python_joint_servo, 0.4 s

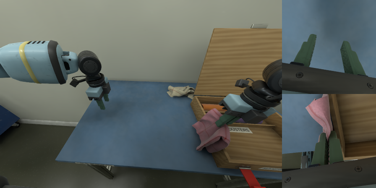R joints 136 67 -97 122 -74 86 55, 419 -274 133, 0 17 -99, 0 -99 -17, 4. L joints 142 41 -115 103 105 -78 -33, 511 216 100, 0 0 -100, 100 1 0, 45. Torso joints 380. Base. Head 5 42. Camera 207 7 449, 74 6 -67, 9 -100 0
right.servo_j([2.380, 1.161, -1.702, 2.136, -1.292, 1.496, 0.969])
right.gripper.move(0.004)
left.servo_j([2.481, 0.723, -1.999, 1.799, 1.838, -1.364, -0.583])
left.gripper.move(0.045)
torso.move(0.380)
base.move(0.000, 0.000, 0.000)
head.move(0.086, 0.732)

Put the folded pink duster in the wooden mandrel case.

right.servo_j([2.345, 1.303, -1.682, 2.089, -1.268, 1.500, 0.779])
right.gripper.move(0.000)
head.move(0.084, 0.732)
